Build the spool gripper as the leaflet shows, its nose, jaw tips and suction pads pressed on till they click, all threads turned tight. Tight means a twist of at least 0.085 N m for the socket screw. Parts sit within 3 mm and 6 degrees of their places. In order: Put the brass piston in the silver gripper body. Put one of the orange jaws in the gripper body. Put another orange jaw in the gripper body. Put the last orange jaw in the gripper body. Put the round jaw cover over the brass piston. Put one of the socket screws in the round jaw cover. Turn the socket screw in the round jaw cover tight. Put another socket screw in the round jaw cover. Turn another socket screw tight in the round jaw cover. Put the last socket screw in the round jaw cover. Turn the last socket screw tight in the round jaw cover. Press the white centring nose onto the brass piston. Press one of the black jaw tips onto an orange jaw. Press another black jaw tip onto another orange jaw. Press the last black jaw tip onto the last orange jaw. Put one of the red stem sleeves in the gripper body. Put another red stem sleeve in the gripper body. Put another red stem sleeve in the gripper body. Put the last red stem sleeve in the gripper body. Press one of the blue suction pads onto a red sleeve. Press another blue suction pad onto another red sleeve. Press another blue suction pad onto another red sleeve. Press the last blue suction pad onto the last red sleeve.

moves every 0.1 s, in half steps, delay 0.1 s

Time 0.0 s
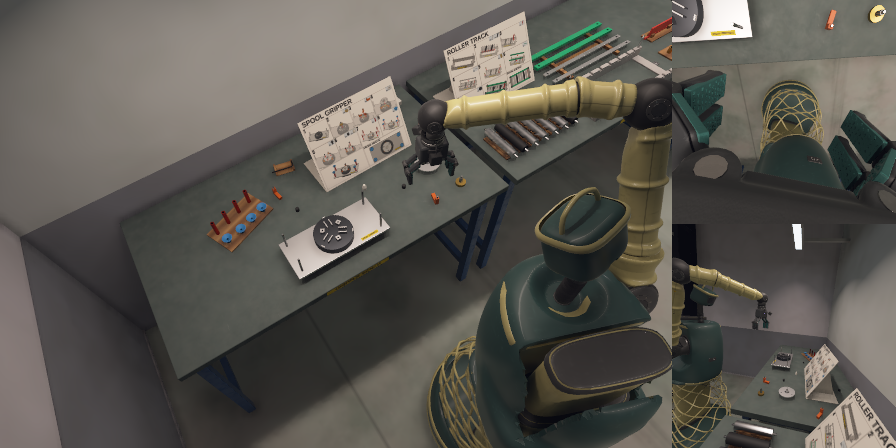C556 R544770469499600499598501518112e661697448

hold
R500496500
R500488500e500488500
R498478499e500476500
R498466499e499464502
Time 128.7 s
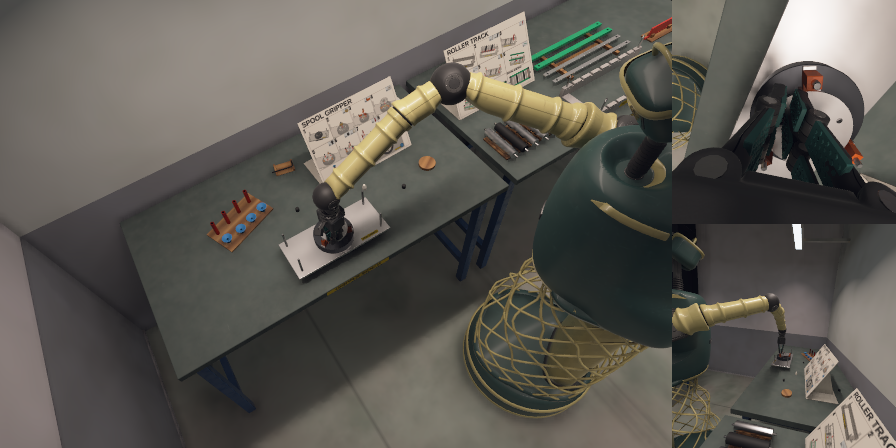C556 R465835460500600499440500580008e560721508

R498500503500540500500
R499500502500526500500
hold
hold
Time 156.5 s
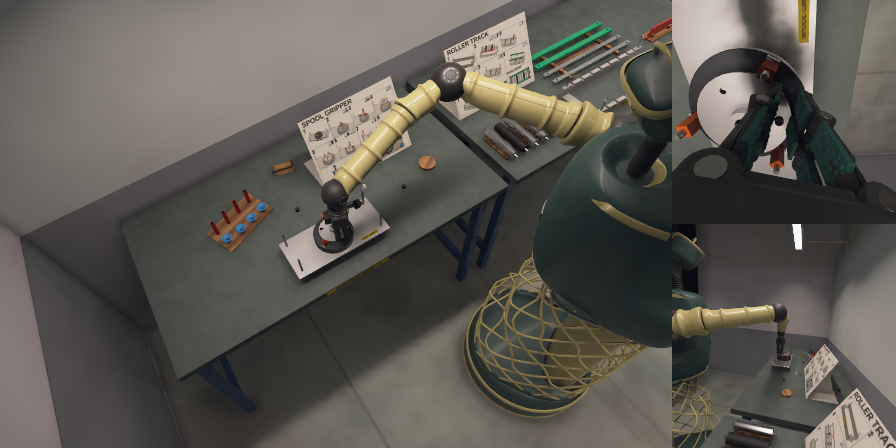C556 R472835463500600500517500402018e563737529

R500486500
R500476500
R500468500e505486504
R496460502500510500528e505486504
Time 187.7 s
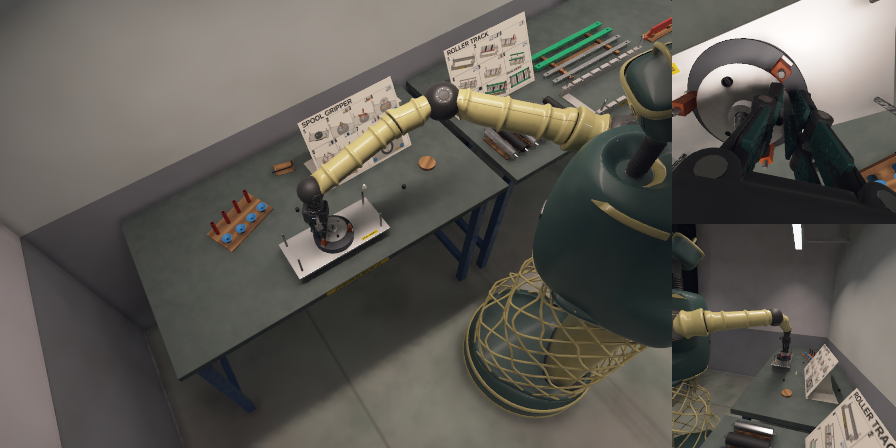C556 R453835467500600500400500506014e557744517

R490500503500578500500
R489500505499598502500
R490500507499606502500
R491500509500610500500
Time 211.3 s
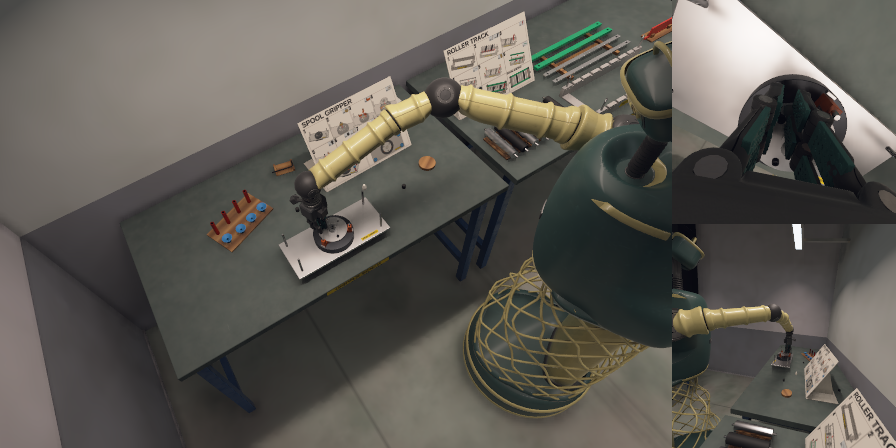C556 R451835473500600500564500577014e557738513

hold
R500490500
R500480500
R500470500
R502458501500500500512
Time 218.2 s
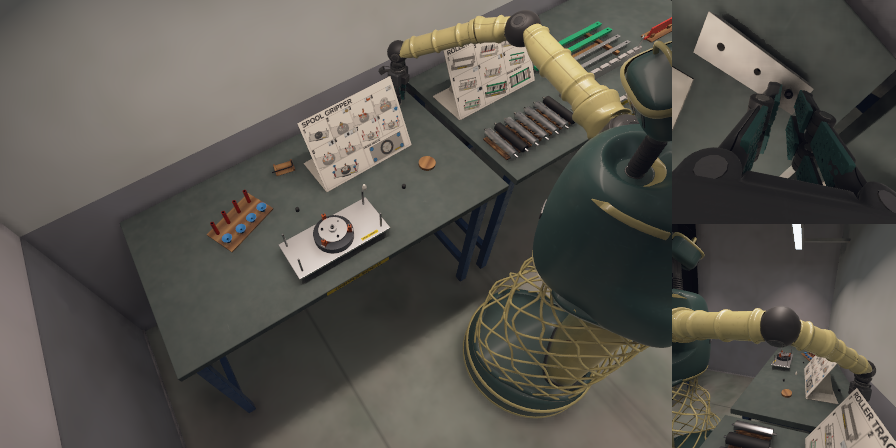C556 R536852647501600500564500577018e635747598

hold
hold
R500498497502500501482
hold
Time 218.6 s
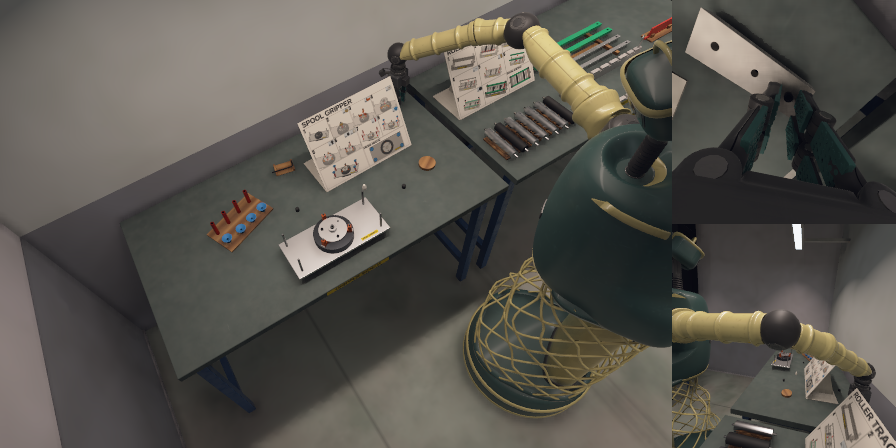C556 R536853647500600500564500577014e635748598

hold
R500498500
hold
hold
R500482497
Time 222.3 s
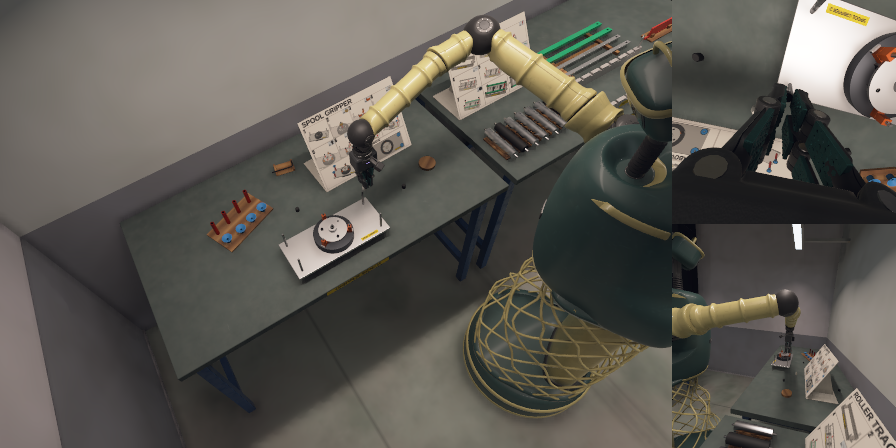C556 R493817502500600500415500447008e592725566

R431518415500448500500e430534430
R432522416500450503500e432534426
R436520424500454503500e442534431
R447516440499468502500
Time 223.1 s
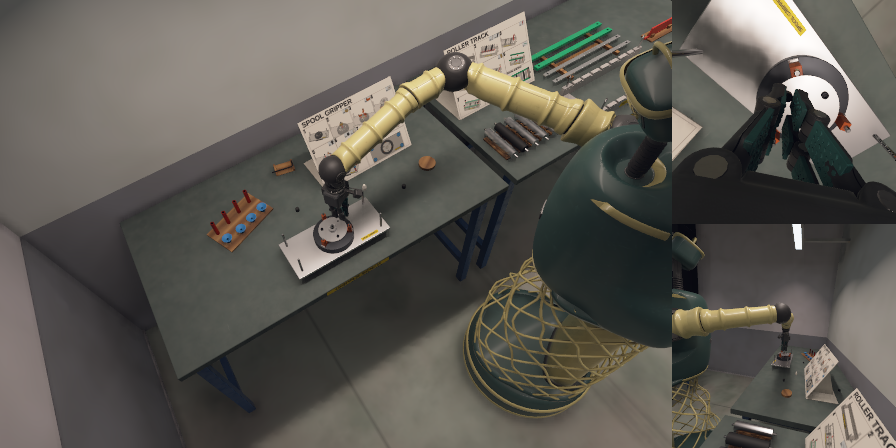C556 R472823476500600500450500413008e569737540

hold
hold
hold
R500500500
R500500503
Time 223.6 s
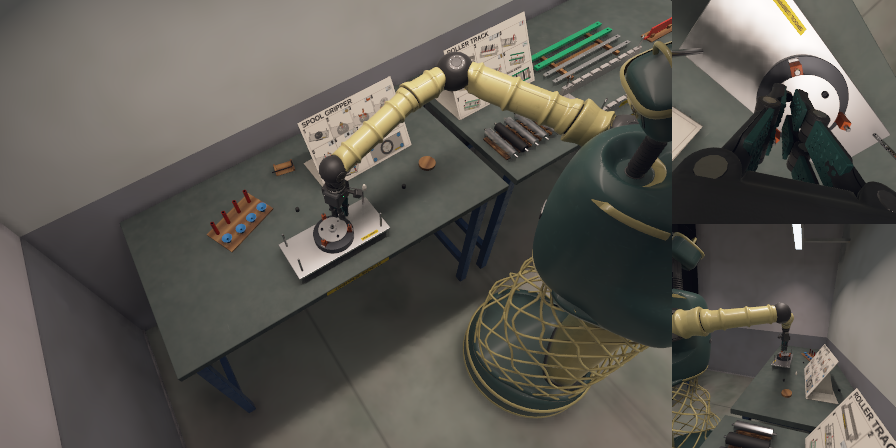C556 R472823476500600500450500413008e569737540

hold
R500500500
hold
hold
R487502508
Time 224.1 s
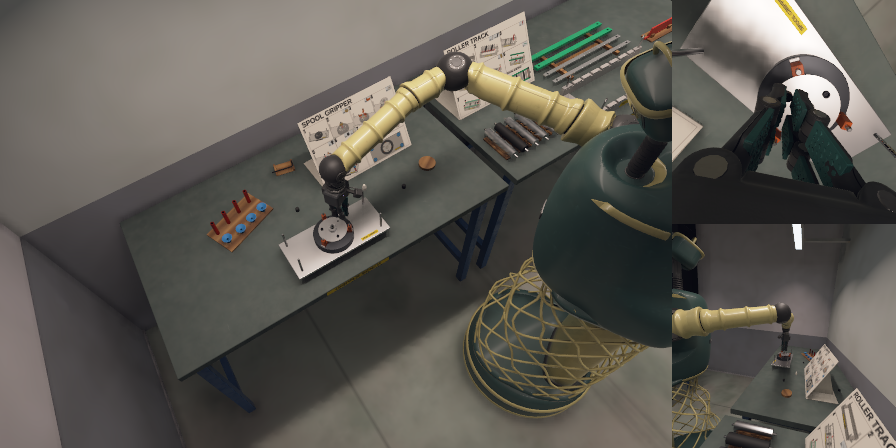C556 R472823477500600500450500414008e569737541

R474506516
R470518518
R474530516e490532493
R485536511
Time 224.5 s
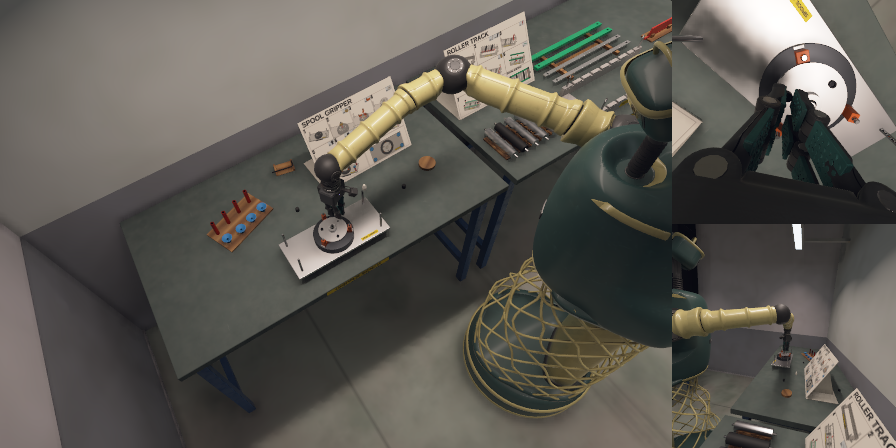C556 R467826480500600500450500414008e567741538

R494536505
R498526499
R501516498
R500510500
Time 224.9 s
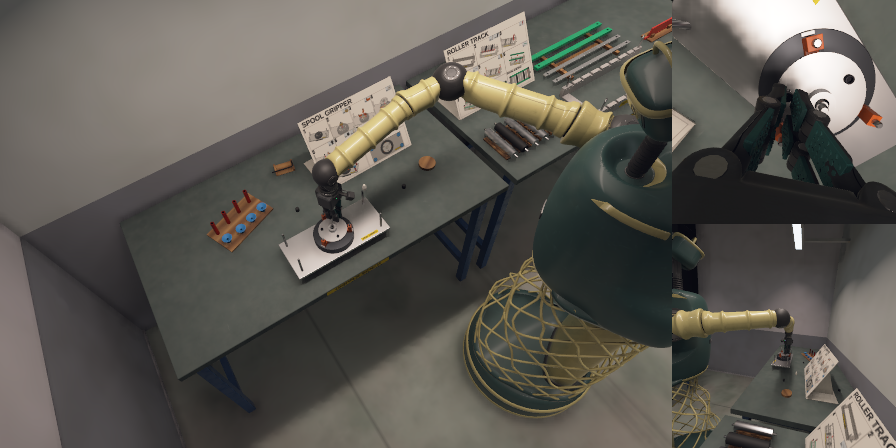C556 R465833481500600500450500414008e566744538

R500510500
hold
hold
R502502501500524500500
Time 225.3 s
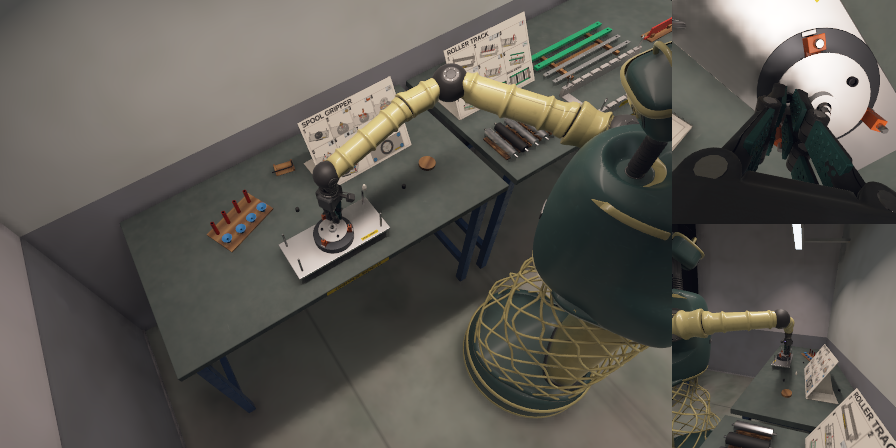C556 R465834481500600500450500414008e566745538

R505502504500552500500
R508502506500576500500e501440481
R510502507500594500500e500410463
R513500507503604500500e500426466
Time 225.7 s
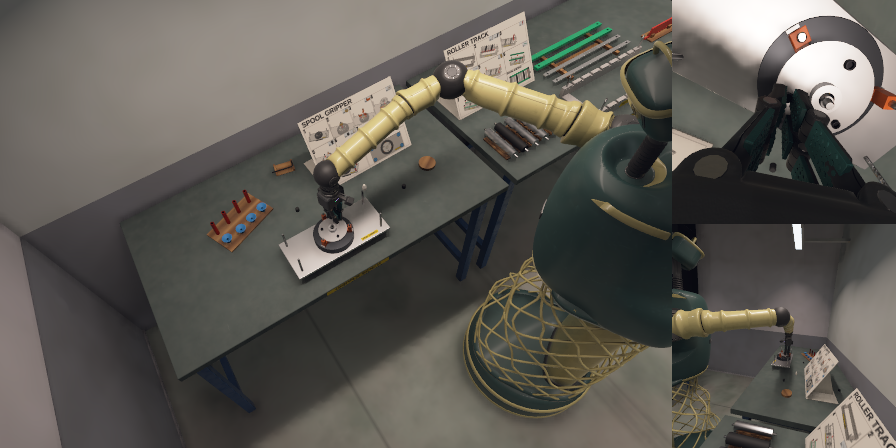C556 R466834482499600499424499436008e566739537

R512500504503604500500e502454480
R513500502501604498500e501462481
R513500499501602498500e501464478
R514500498501602498500e500464476
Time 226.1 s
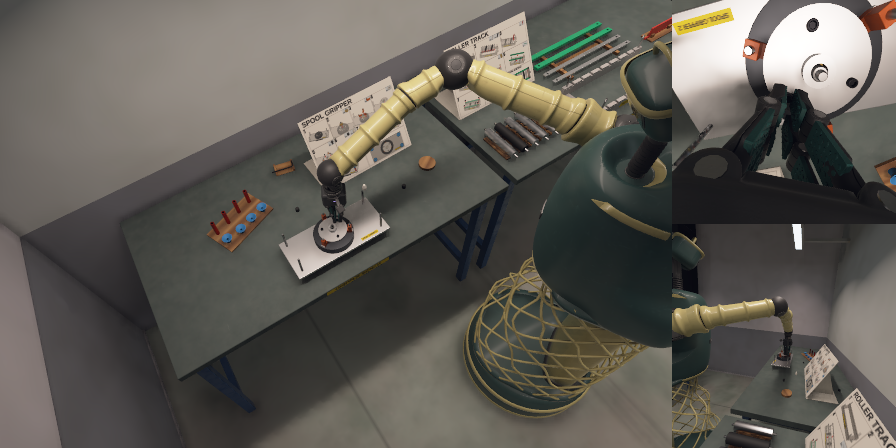C556 R469834482499600500402499518008e567725530

R512500494501604498500e501464471
R512500494500608500500e497464466
R510500490500610500500e497464463
R508500489501608498500e496466458
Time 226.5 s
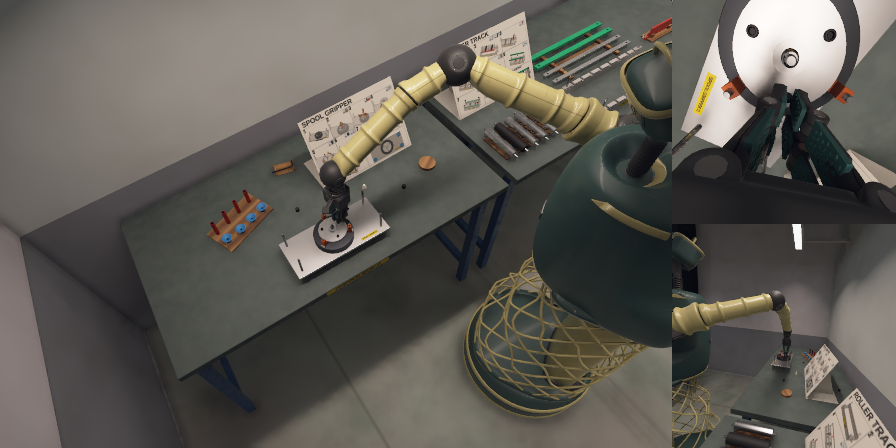C556 R471834481499600500444499583008e566717523

R505500489500608500500e495466452
R504498488500610500500e496468450
R501498488500600500500
R500498493500578500510
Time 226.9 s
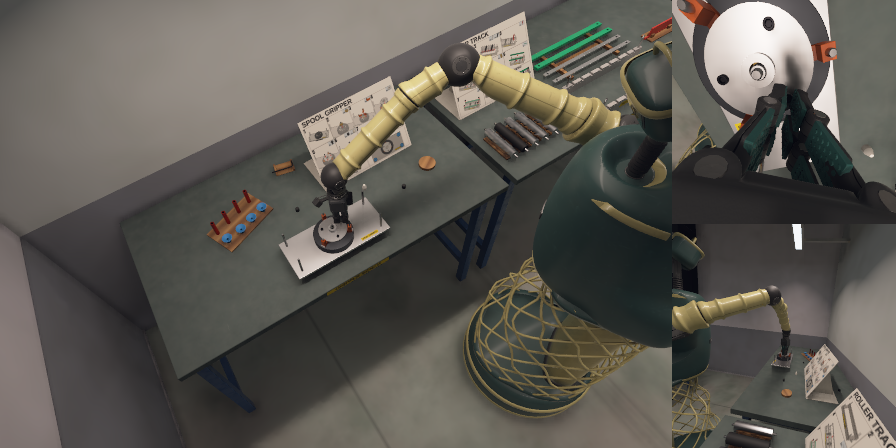C556 R471834478500600500522500598008e566710513

R501498498500534500506
R503496502500482500500
R504500508501436498500
R503500512500404497500e506528554
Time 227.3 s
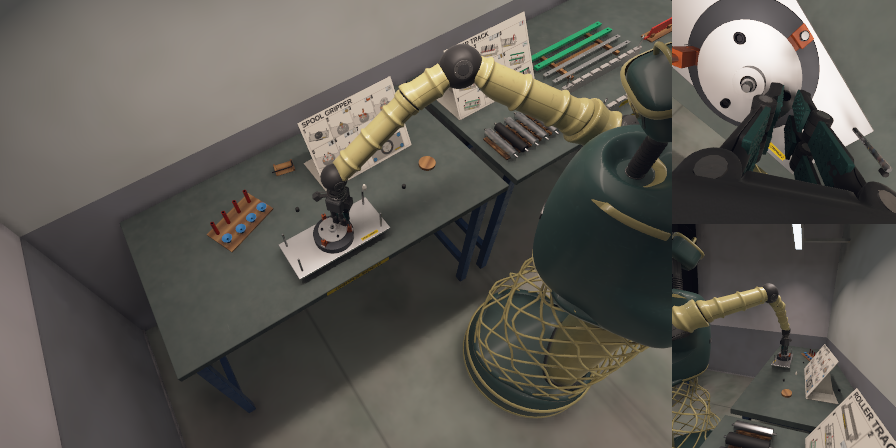C556 R472834478500600501532500595014e566710513

R501500513498390499500e507536562
R497498515500390500500e506544564
R496500512500394500500e504546555
R493500510500394500500e503542544
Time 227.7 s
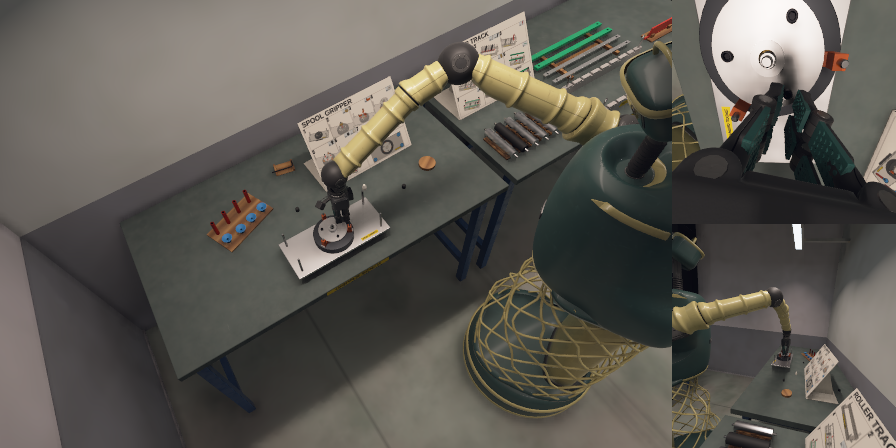C556 R472834481500600500454500589014e567719526

R490500507501394498500e501542533
R488500506501398498500
R488502503500396500500
R487500501500396500500e497536518
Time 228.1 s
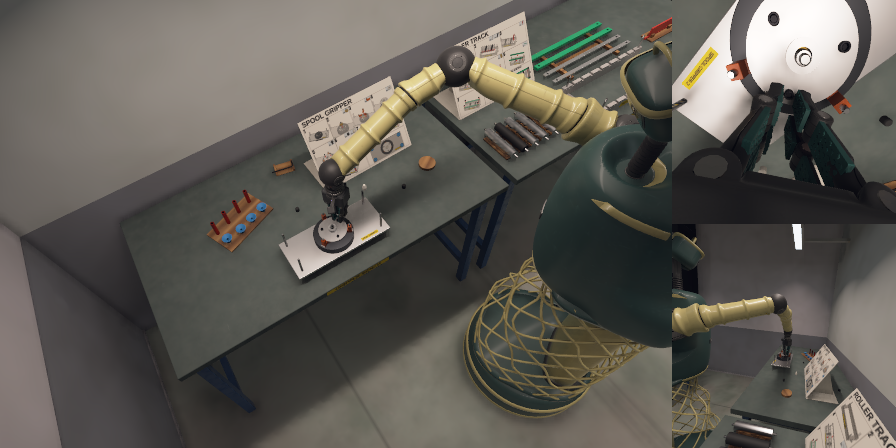C556 R470834483500600500405500530014e567727532

R487500501500398500500
R487500498500398500500
R489500492500396500500e495530506
R489500487500400500500e493530503
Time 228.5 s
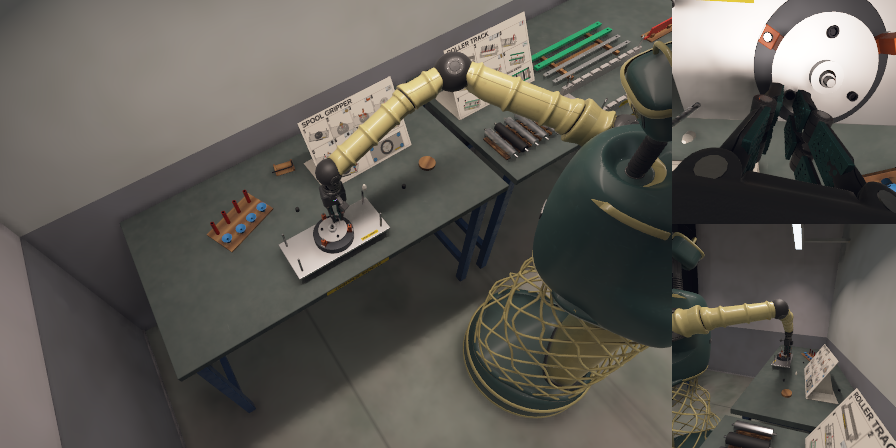C556 R467834483500600500407500463014e566732534

R493502490500416500500e494524501
R496502492500444500486e499514502
R501502498500494500500e499506502
R505500504500542500500e501484496
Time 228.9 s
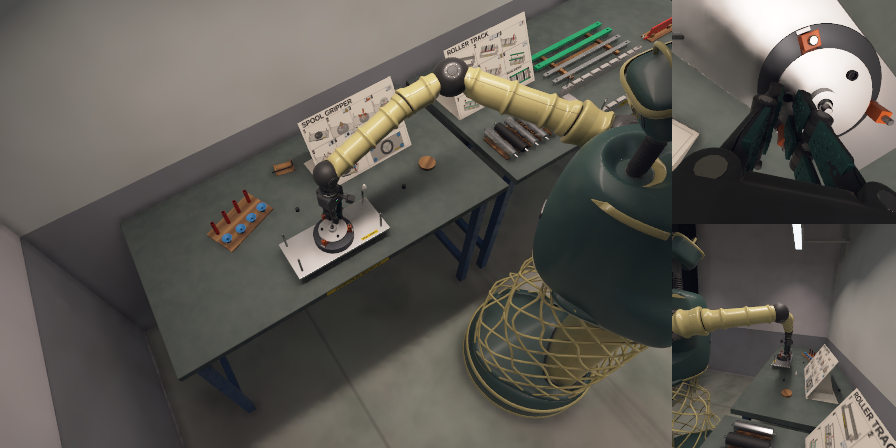C556 R465834481500600500445500417010e566737534

R508498506500578500500
R510498507500598500500
R512498504500602500500
R513498502500604500500e503462485
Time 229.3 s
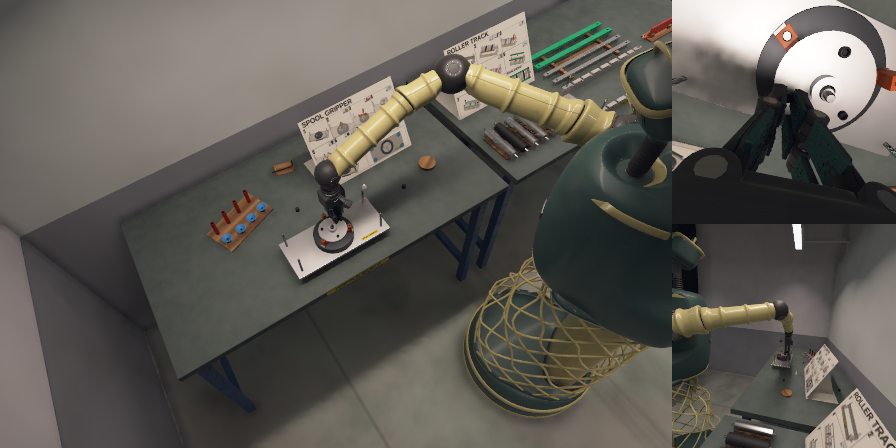C556 R467834482499600499407499462008e566730532

R514498501500604500500e502466484
R513498499501602498500e503468482
R512498497501602498500e500466476
R512498494500606500500e500462470
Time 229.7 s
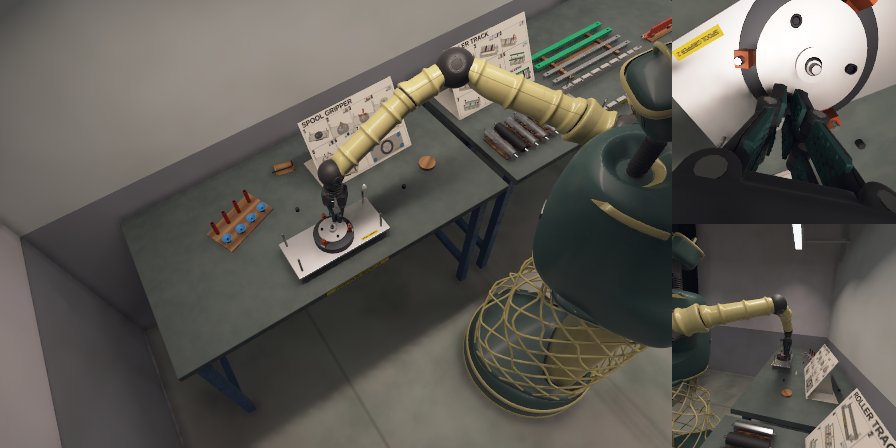C556 R469834482499600500407500538008e567722528

R511500491500608500500e499462464
R510498490500608500500e497464460
R507498490500608500500e496466458
R504498488500610500500e494468451
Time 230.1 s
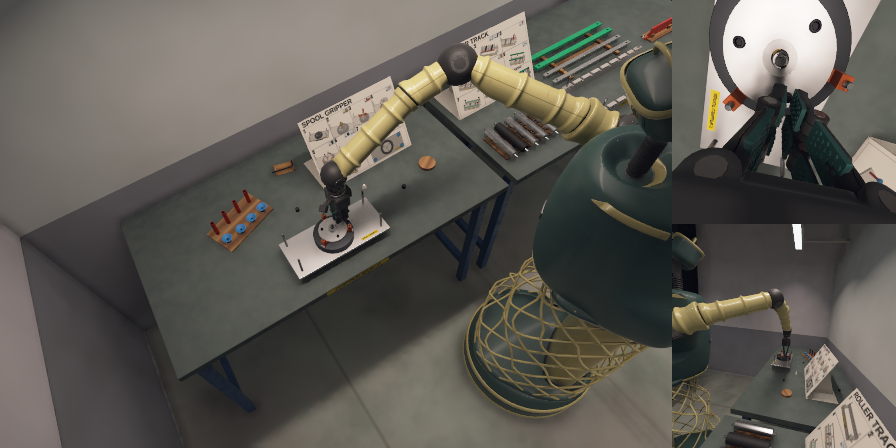C556 R471834480499600500464500593008e566714520

R502498487500612500500e494468446
R500498490500598500500
R499498492500574500510
R501498498500528500506
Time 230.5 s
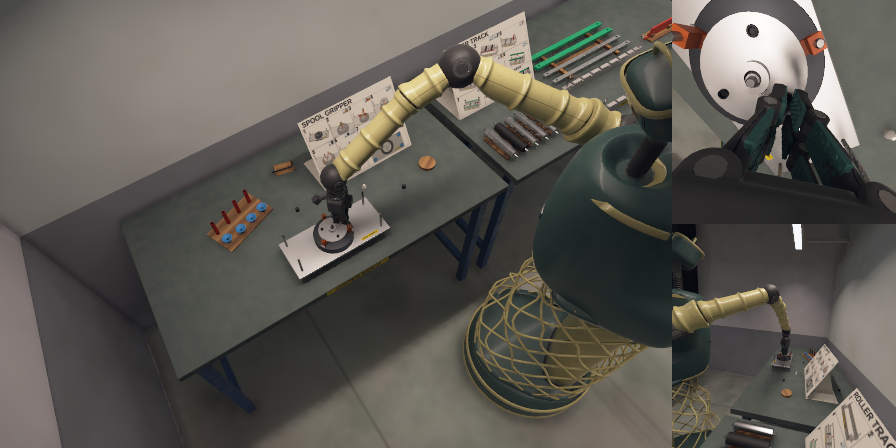C556 R471834477500600500538500593008e565709509

R505498504500476500500
R505498511500430500500e505516541
R503500512500402500500e506528556
R501500516501392498500e506532556
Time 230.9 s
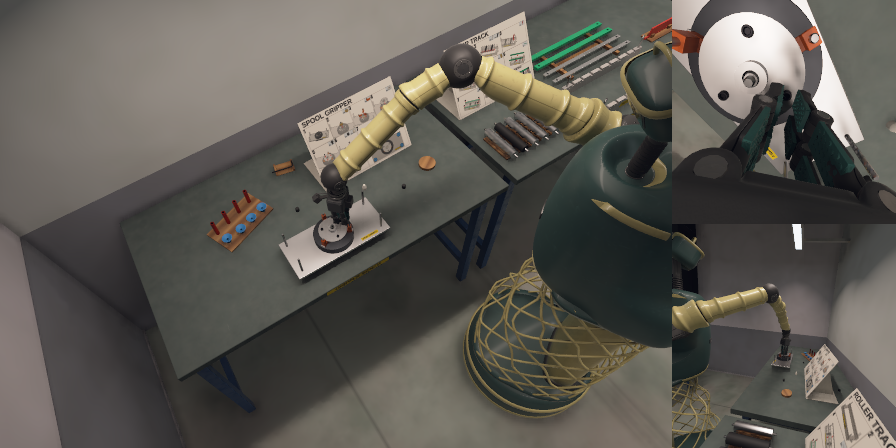C556 R472834479500600500512500599014e566712516

R498500513501390498500e504544560
R495500511500392497500e503550557
R492500511498394499500e503544544
R490500510500396500500e502534531
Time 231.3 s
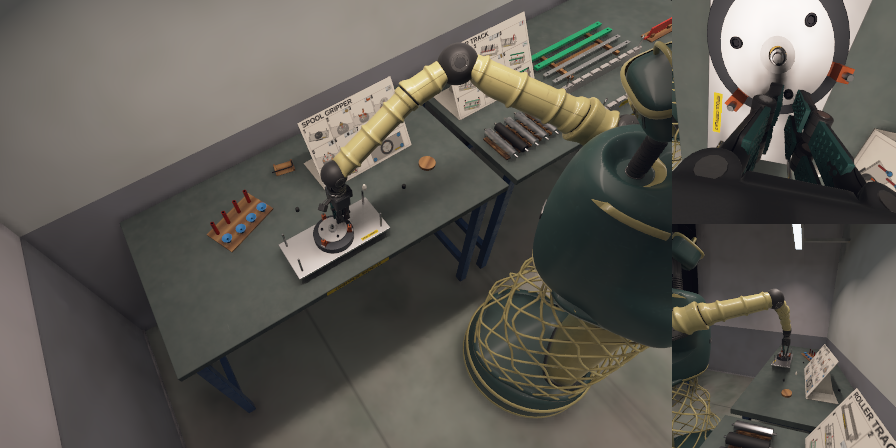C556 R471834482500600500435500576014e567721528

R489500505500396500500e500536527
R489500502500396500500e498538523
R487502501500396500500e497538518
R486500499500396500500e496534512
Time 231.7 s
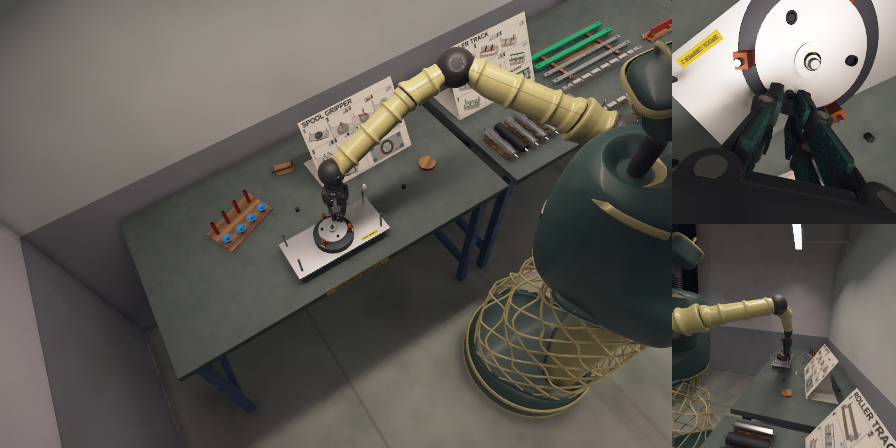C556 R469834483500600500402500519014e567727532

R486500495500398500500e496534509
R489500492500396500500e494532505
R490502490500402500500e496524502
R494500491500420500500e496520502
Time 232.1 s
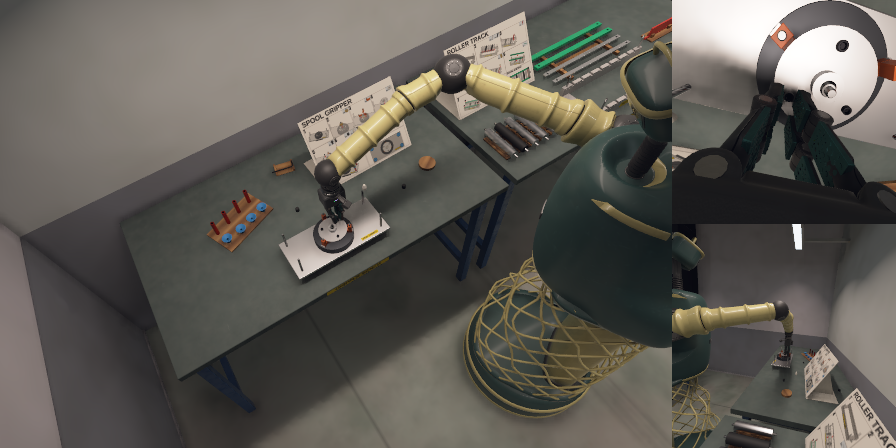C556 R466834482500600500417500444014e566734534

R497500490500448500486
R501500498500498500500
R505500504500546500500
R508500506502580501500
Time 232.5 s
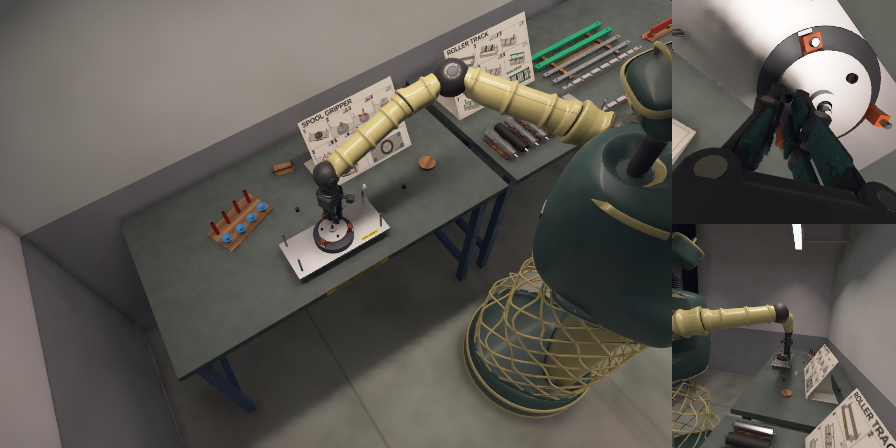C556 R466834481500600500438500422008e566735534

R510500507502598501500
R511500505500604500500
R512500504500604500500
R513500502500604500500e503462482
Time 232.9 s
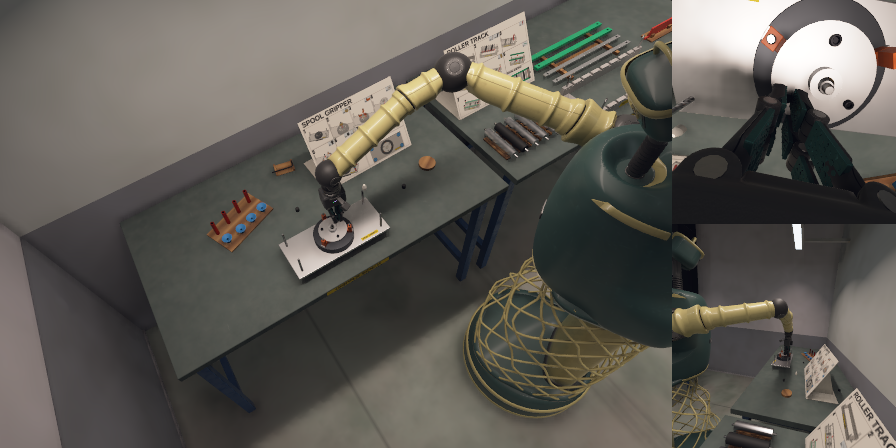C556 R468834482499600500402499483008e566727531

R513500499500604500500e501466481
R512500497501604498500e502464474
R512500494501606498500e498466469
R510500493501608498500e497468466
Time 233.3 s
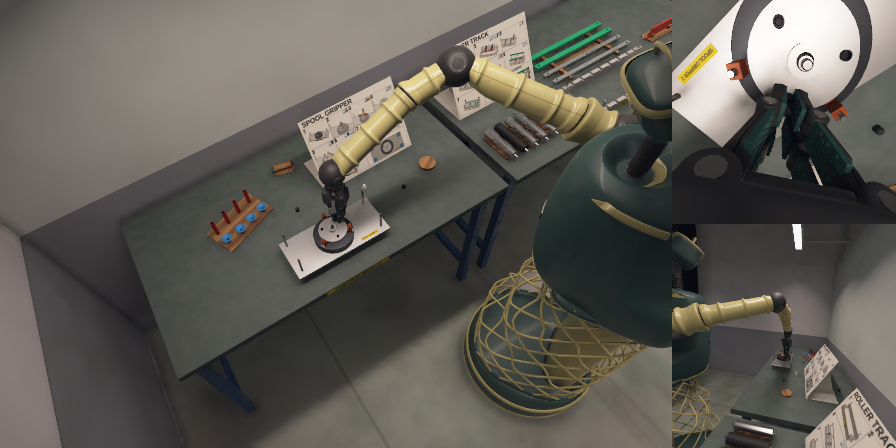C556 R470834482499600500418500558008e567720526

R509500491500608500500e498464459
R507500490500608500500e497464453
R504500488501608498500e495468449
R502500487500612500500e494470446
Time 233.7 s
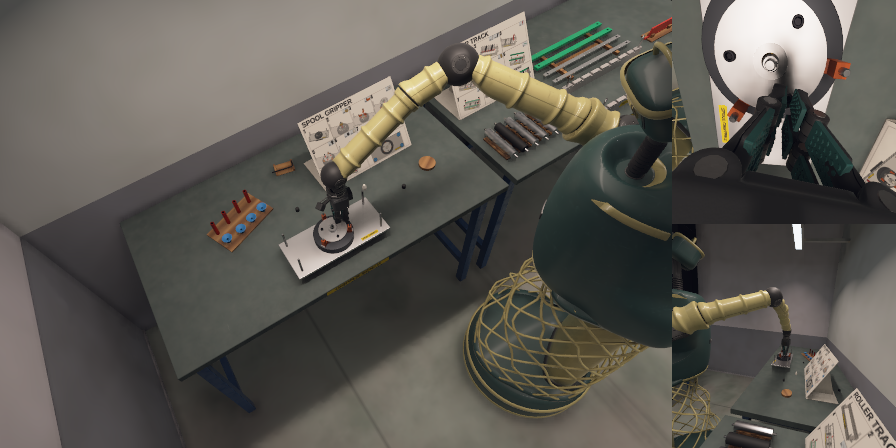C556 R471834479500600500486500599008e566712516

R500500490500596500500e495476452
R500500493500574500500e497482460
R501500496500542500500
hold
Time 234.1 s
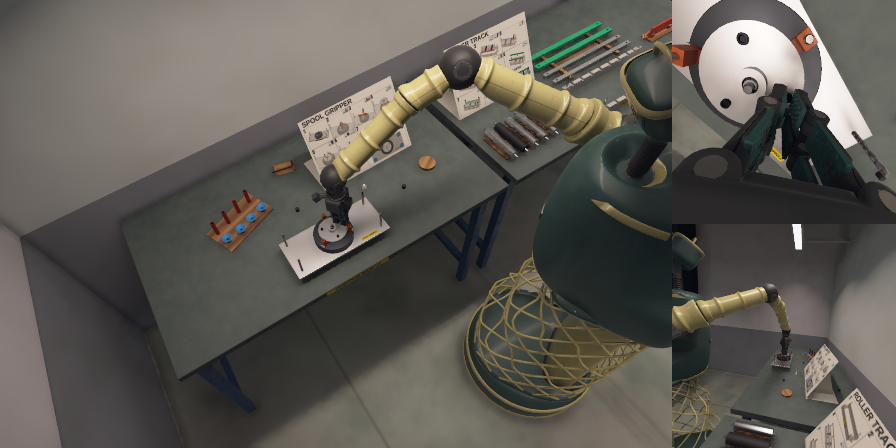C556 R471835477500600500544500590008e565708509

hold
R505498504501476498510
R505498506501446498506
R506498512501418498500e505520548
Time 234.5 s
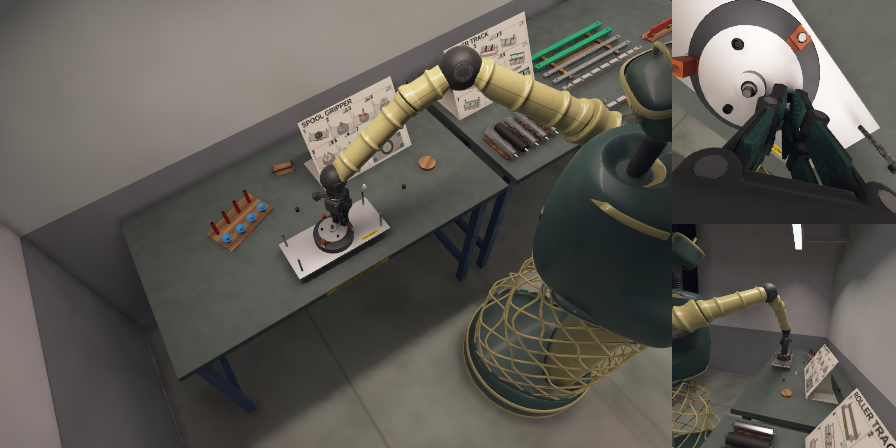C556 R471835477500600500544500590008e565708508

R505498514498398499500e507528559
R501500516498390499500e506532556
R496500512501390498500e504546560
R493500510501394498500e503548554
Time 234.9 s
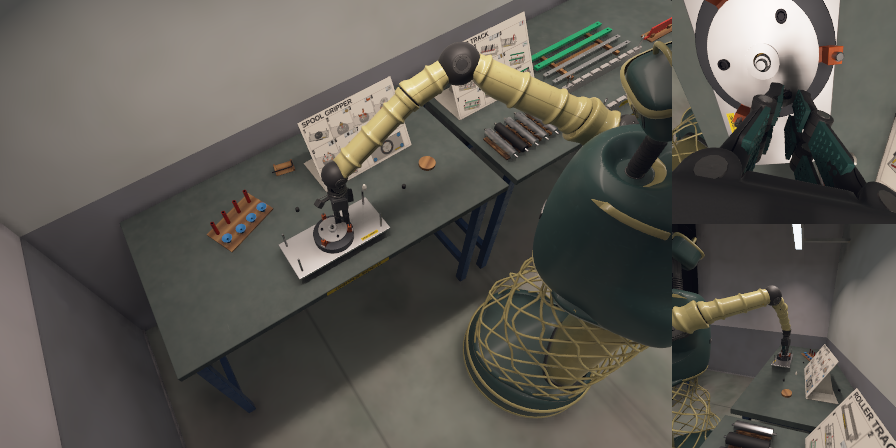C556 R472834480500600500475500597014e567713519

R492502511500394500500e502540541
R489500509500396500500e502536531
R488498503500396500500e500538527
R488500503500396500500e498538523
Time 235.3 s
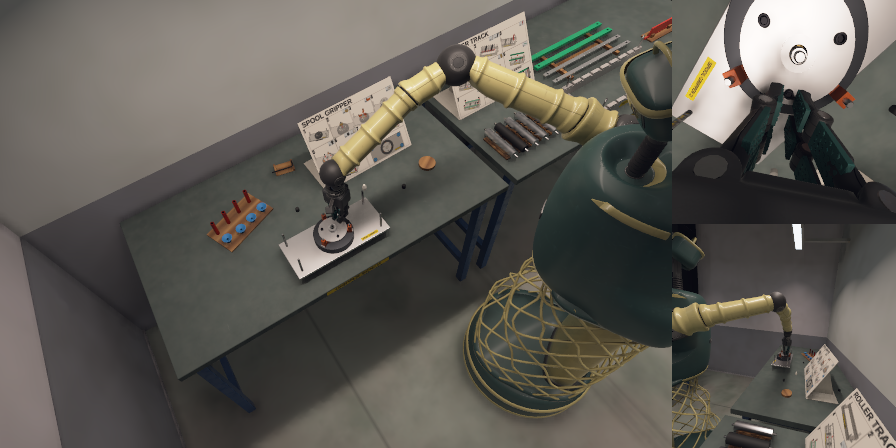C556 R470834483500600500409500541014e567725530

R487502501500396500500e495538516
R487502498500398500500e496536512
R487500493500396500500e494534508
R490500490500396500500e494530505
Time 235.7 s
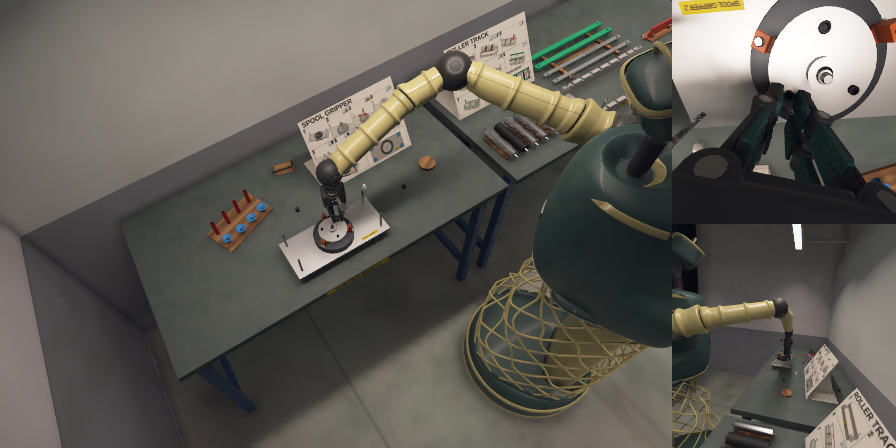C556 R467834483500600500406500465014e566733533

R491500491500406500500e495526504
R494502491500424500500e496522502
R497500493500464500486
R503500500500514500500
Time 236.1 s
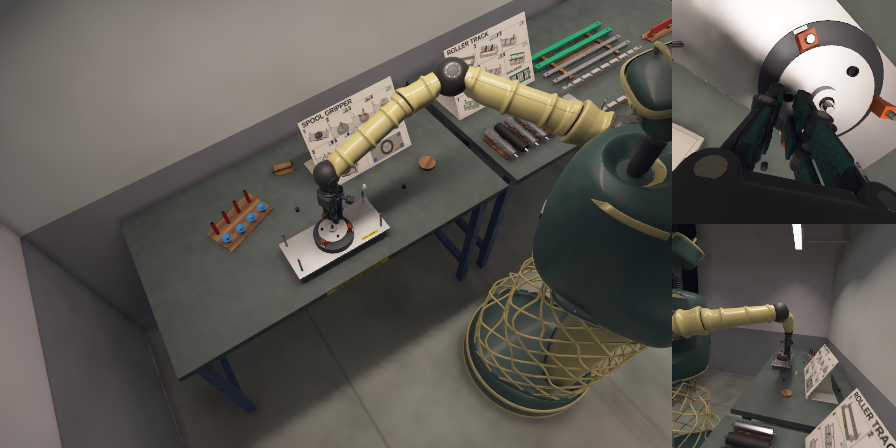C556 R465834481500600499444499417014e565737534

R506500505502558501500
R508500506502586501500
R511500505500600500500
R512500504500606500500
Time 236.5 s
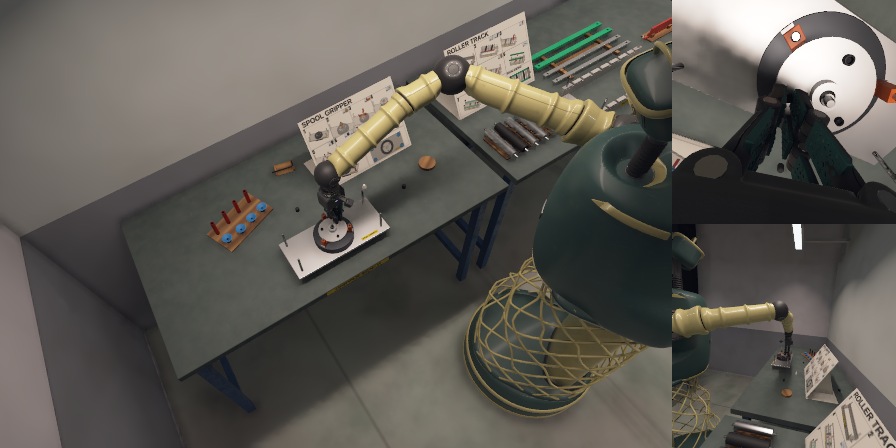C556 R466835482499600500413499451008e566731532

R513500502500604500500
R513500499500604500500e501466481
R514500498500604500500e501466478
R512500497500604500500e500464473
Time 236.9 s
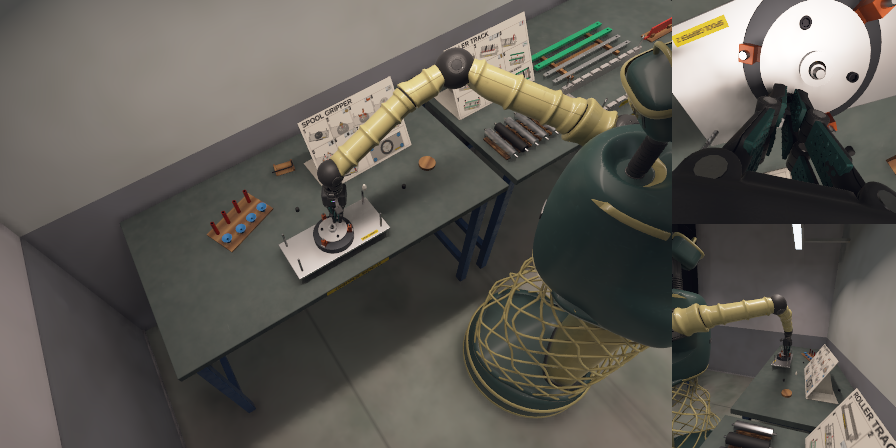C556 R469835482499600500404499528008e567722528

R512500494501604498500e497464466
R509500491501608498500e497466460
R508500489500610500500e496466458
R505500489500610500500
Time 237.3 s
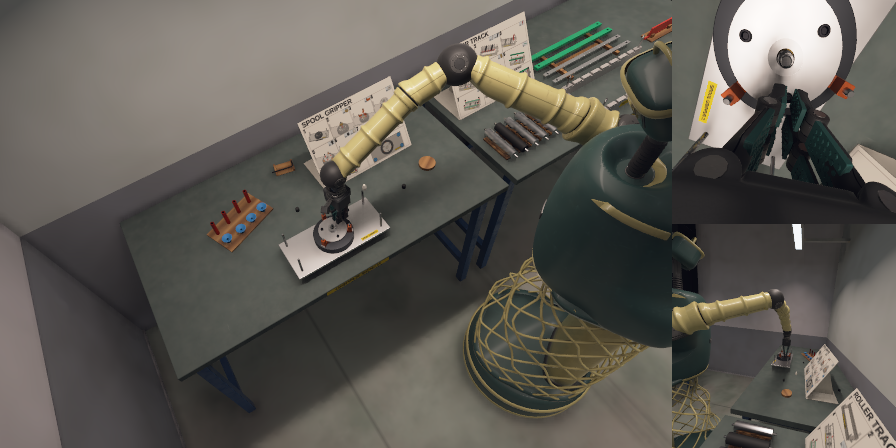C556 R471835480499600500453499588008e566715520

R504500488500610500500
R501500488500608500500
R500500490500588500500e496482458
R499498494500558500510
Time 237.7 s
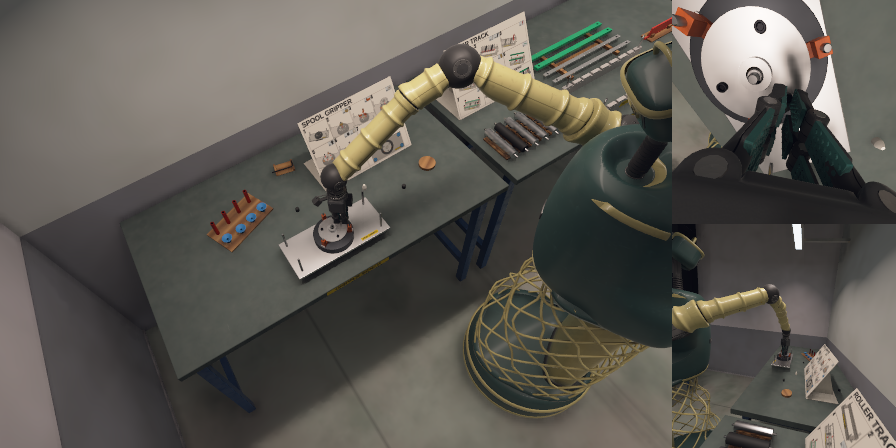C556 R471835478500600500531500595008e565709509

R503498500500506500506
R504498505500456500500
R505498511498418499500
R502500514500396497500e507528559
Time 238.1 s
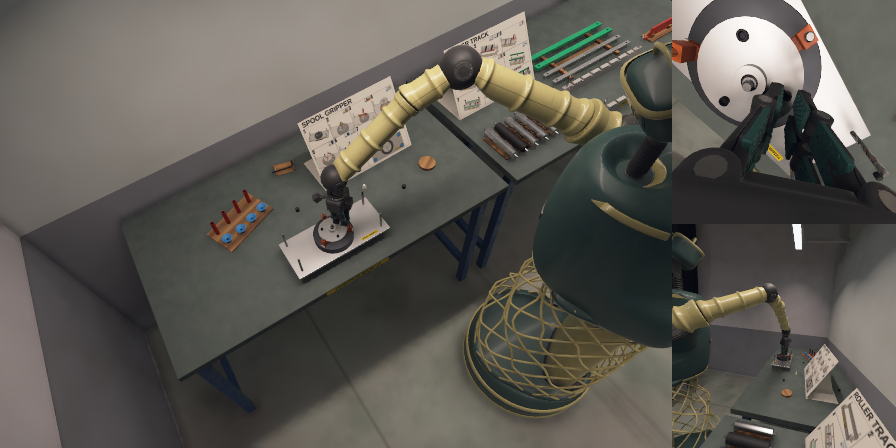C556 R472834478500600501532499595014e565709510

R501500516501388498500e505534561
R496500512500392500500e504544560
R493500510500394500500e504546555
R490500510500394500500e503544544
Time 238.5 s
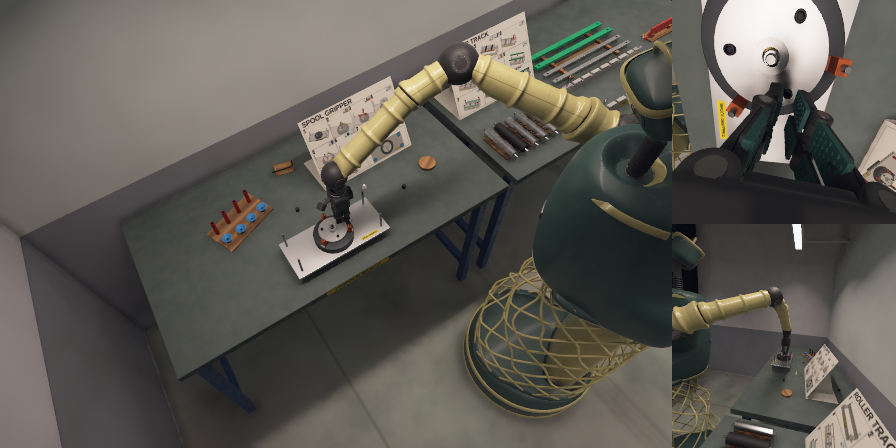C556 R472834481500600500454500589014e567716522

R489500509500396500500e501538533
R489500505501396498500e498540526
R489500502501396498500
R486502499500396500500
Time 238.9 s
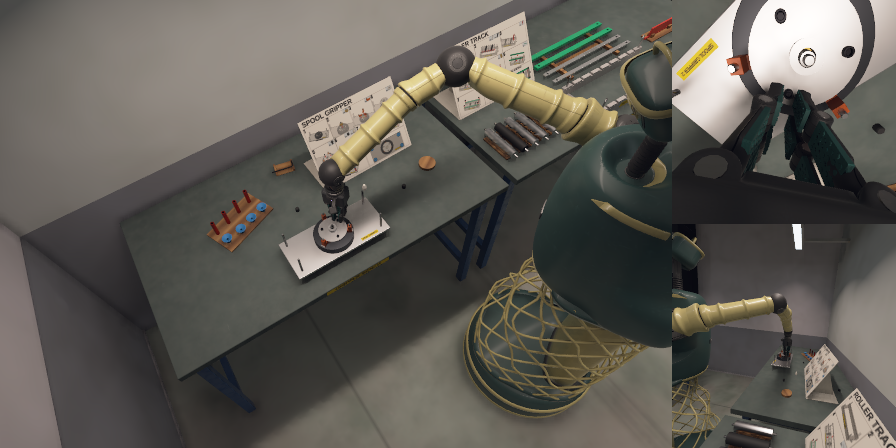C556 R469834483500600501402500521014e567727531

R487500498500396500500e498532513
R489500495500396500500e496534512
R489502492500398500500e494536508
R490500490500408500500e495528504
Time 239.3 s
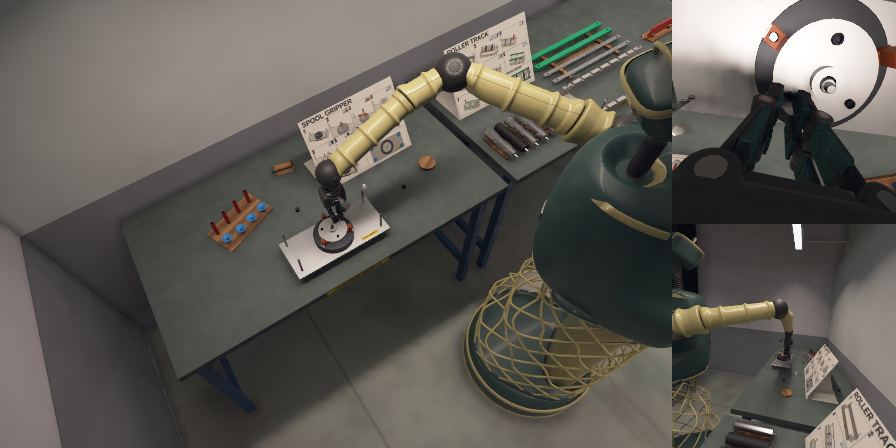C556 R466834482500600500416500446014e566734533

R495502489500426500486e496520502
R499500494500468500500
R502500501500520500500
R506500505500562500500e501470488
